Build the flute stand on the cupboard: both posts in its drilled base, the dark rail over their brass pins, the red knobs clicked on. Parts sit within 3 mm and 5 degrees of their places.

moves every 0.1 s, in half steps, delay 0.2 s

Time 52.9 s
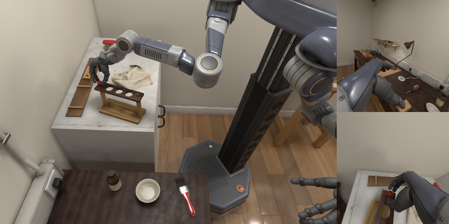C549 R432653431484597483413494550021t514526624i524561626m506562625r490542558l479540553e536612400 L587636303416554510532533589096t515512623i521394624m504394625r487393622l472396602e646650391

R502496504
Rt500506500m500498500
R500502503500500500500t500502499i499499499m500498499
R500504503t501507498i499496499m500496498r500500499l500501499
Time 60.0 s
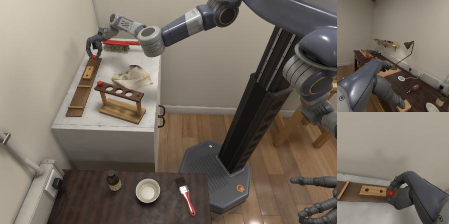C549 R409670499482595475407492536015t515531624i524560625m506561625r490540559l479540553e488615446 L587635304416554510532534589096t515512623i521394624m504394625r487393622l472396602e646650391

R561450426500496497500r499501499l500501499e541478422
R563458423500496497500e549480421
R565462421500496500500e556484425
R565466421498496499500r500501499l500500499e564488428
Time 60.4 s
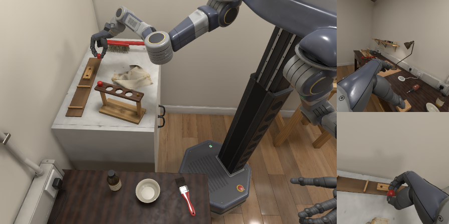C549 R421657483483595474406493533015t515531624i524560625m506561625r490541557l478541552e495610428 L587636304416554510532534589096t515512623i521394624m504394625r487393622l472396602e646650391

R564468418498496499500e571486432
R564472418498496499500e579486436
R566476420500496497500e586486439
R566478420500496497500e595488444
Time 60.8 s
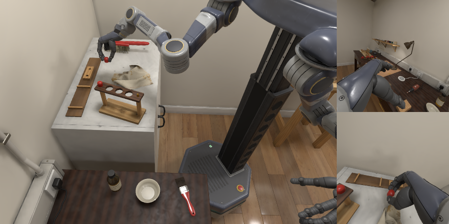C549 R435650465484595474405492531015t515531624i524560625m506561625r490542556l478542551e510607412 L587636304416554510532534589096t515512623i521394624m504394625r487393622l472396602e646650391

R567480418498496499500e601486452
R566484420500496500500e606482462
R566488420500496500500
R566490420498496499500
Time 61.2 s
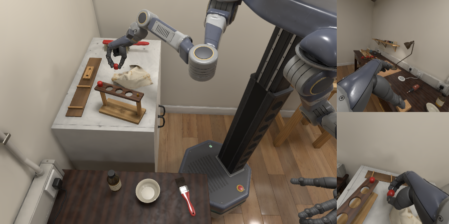C549 R450646447485595473404493529015t515531624i524560625m506561625r490542556l478542551e531604400 L587636303416554510532533589096t515512623i521394624m504394625r487393622l472396602e646650391

R566492420
R566500420500496497500e625490501
R562510424e616490512
R548522444e588502517
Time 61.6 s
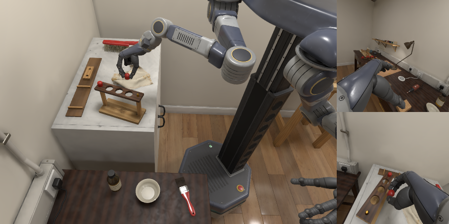C549 R464644428486595473404493527015t515531624i524560625m506561625r490542556l478542551e558602395 L587636303416554510532533589096t515512623i521394624m504394625r487393622l472396602e646650391

R531532463500498500500e554512517
R514530483
R503520497
hold
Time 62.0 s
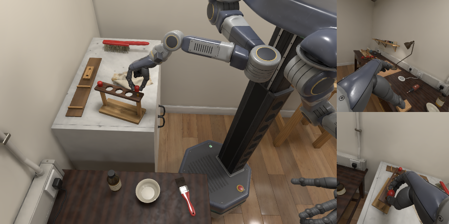C549 R474649416487595473403494525015t515531624i524560625m506561625r490542556l478542551e577603398 L587636303416554510532533589096t515512623i521394624m504394625r487393622l472396602e646650391

R500502503
hold
hold
hold
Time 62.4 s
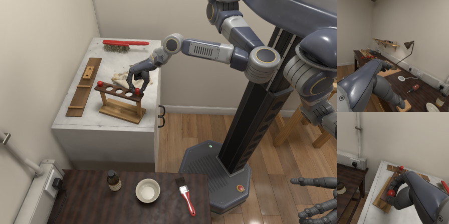C549 R474651416487595473403494525015t515531624i524560625m506561625r490542556l478542551e578604399 L587636303416554510532533589096t515512623i521394624m504394625r487393622l472396602e646650391

hold
hold
hold
R499500504
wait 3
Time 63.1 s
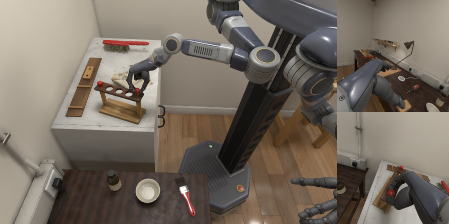C549 R473651416487595473403494525015t515531624i524560625m506561625r490542556l478542551e578604399 L587636303416554510532533589096t515512623i521394624m504394625r487393622l472396602e646650391

hold
R502500501
R502504501
R500508503
R500510503
R502510504
R502510504
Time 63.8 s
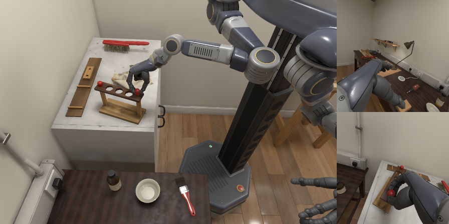C549 R473652416487595473403494525015t515531624i524560625m506561625r490542556l478542551e578605399 L587636303416554510532533589096t515512623i521394624m504394625r487393622l472396602e646650391

hold
hold
R500500503t502511497m500494497r500501500
R500502503t501505499i499497499m500497499
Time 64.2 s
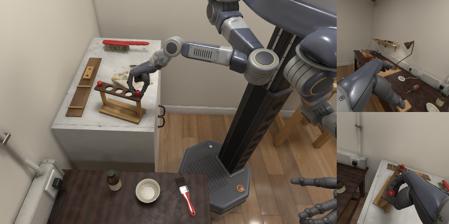C549 R474654416487595473403494525015t515531624i524560625m506561625r490542556l478542551e578606399 L587636303416554510532533589096t515512623i521394624m504394625r487393622l472396602e646650391

Rt500499500i500501500m500501500r500499500
Rt499499500i500502500m500502500r500499500
Rt500498500i500503500m500503500
R502498501501500498500t500498500m500503500
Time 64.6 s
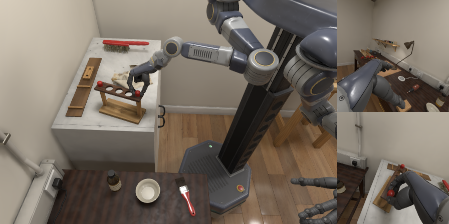C549 R473654416487595473403494525016t515530624i524561625m506561626r490543556l478542551e578607399 L587636303416554510532533589096t515512623i521394624m504394625r487393622l472396602e646650391

R502490501510500498500i500502500m500502500
R500482500518502497500t500505500i500496500m500495500r500498510l501497509
R503478500522502495500t500506500
R503480500521502497500i500495500m500494500
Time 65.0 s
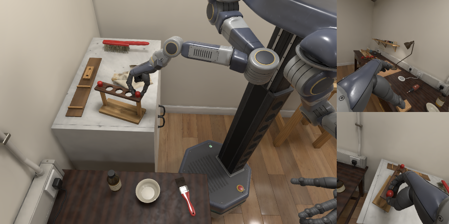C549 R474653416488596476403494525022t515527624i524564625m506565626r490542556l478542551e578605399 L587636303416554510532533589096t515512623i521394624m504394625r487393622l472396602e646650391

R502488501513502498500t500505500i500495500m500495500e506486500
Rt500504500
Rt500501500i500499500m500499500
R500502503t501514495i498492497m500493496r500500499l500501499
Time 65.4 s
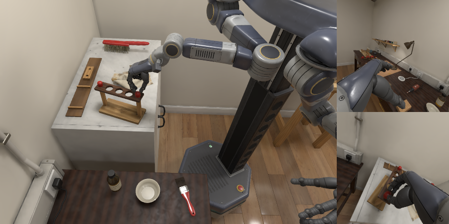C549 R474650416490599490404493525009t515534624i524558626m506558626r490540566l479538560e580601399 L587636303416554510532533589096t515512623i521394624m504394625r487393622l472396602e646650391

R500504503t500502500i500499500m500500499r500501500l500501500
R502506501m500501501
R502508504i501503501m500503502r500500501
R502510504
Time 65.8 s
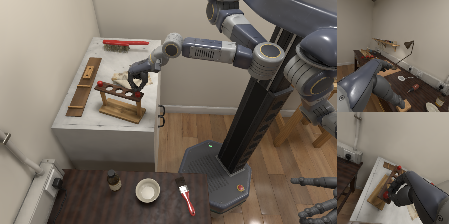C549 R474650416490599490404493525000t516542623i523553624m506553624r490540565l479539559e580601399 L587636303416554510532533589096t515512623i521394624m504394625r487393622l472396602e646650391

R500512503
R500514503
R500518503t499499500
R500520503
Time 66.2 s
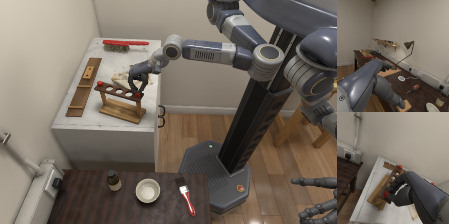C549 R474652417490599490404493526003t516538624i524556625m506556626r490540566l479539560e580602399 L587636303416554510532534589096t515512623i521394624m504394625r487393622l472396602e646650391

R500520500
Rt498498501i499499500m500499499
hold
R500518503
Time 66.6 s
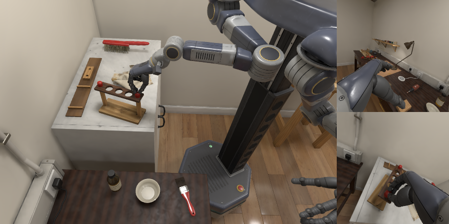C549 R474652417489599489404492526003t516539624i524557626m506557625r490540566l479539560e580603399 L587636304416554510532534589096t515512623i521394624m504394625r487393622l472396602e646650391

hold
Rt498497501
Rm500498499e503528505
Re504562514
Ri500498499m500497499e503582521
Rt498497501e498588527
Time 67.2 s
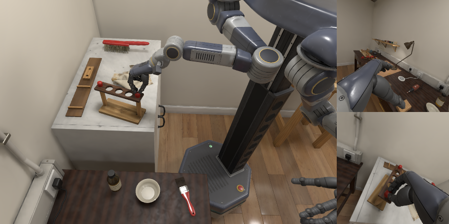C549 R474652417489599489404492526003t516539624i524557626m506557625r490540566l479539560e580605399 L587636304416554510532534589096t515512623i521394624m504394625r487393622l472396602e646650391

Re494588532
Rt497496501e487586536
Ri499498500e485582540
Rm500497499e481578544
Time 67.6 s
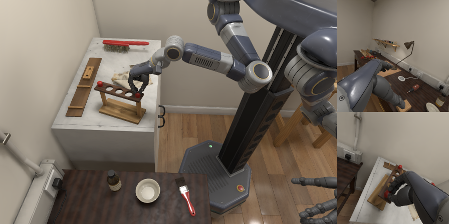C549 R474652417489599489404492526003t515538624i524556625m506557625r490540566l479539560e579622405 L587636304416554510532534589096t515512623i521394624m504394625r487393622l472396602e646650391

Re477574546
Rm500497499e474570549
Re473566550
Rm500497499e469560552
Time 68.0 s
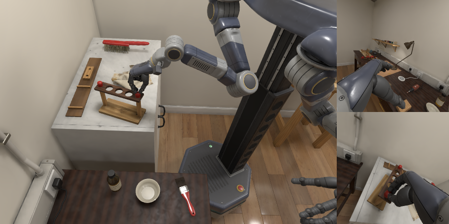C549 R474652417489599489404492526003t515538624i523556626m506556625r490540566l479539560e575638413 L587636304416554510532534589096t515512623i521394624m504394625r487393622l472396602e646650391

R499518502t497494501i500500499m500499499e469554552
R502494501502500501500t497485501i500510500m500509499e478532532
R506460502503500508500t497473500i501520500m500520499
R519428503504502517500t500474499i500525500m500523500
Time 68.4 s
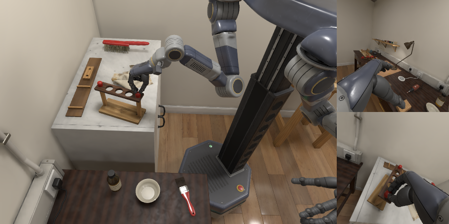C549 R474652417489599490404492526005t515536624i524556625m506556625r490540566l479539560e568649422 L587636304416554510532534589096t515512623i521394624m504394625r487393622l472396602e646650391

R539418504504502520500t502489499i500515500m500515501
R557430507506502518500t502499500i500505500m500506501
R570448510505502515500t501503500m500501500
R562468511504502511500t501502500i500499500
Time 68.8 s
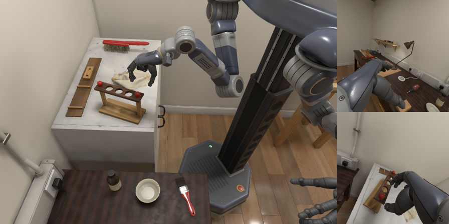C549 R480638417477597493406479526054t514511624i524580625m506580625r490540566l479539560e568649422 L587636303416554510532533589096t515512623i521394624m504394625r487393622l472396602e646650391

R545484509502500507500
R525494505502500504500
R509498502
hold
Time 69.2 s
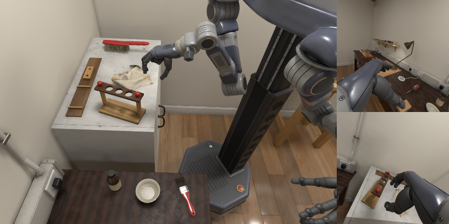C549 R491631419469595496408471526051t515514624i524579625m506580625r490540566l479539560e575652428 L587636304416554510532534589096t515512623i521394624m504394625r487393622l472396602e646650391

hold
hold
hold
hold
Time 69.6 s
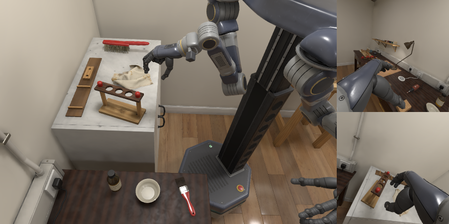C549 R492631418469595497408471526051t515514624i524579625m506580625r490540566l479539560e575653429 L587636303416554510532533589096t515512623i521394624m504394625r487393622l472396602e646650391

hold
hold
hold
hold
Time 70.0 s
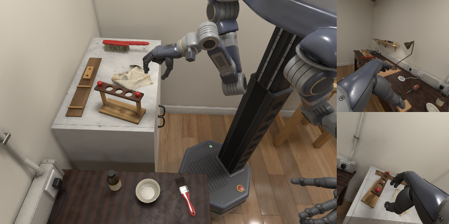C549 R492631418469595497408471526051t515514624i524579625m506580625r490540566l479539560e575653429 L587636303416554510532533589096t515512623i521394624m504394625r487393622l472396602e646650391

hold
hold
hold
hold
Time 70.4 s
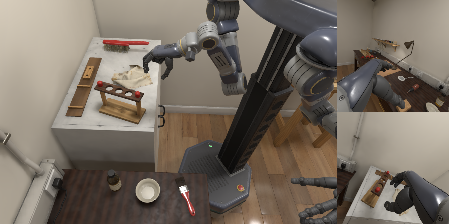C549 R492631418469595497408471526051t515514624i524579625m506580625r490540566l479539560e575653429 L587636303416554510532533589096t515512623i521394624m504394625r487393622l472396602e646650391

done
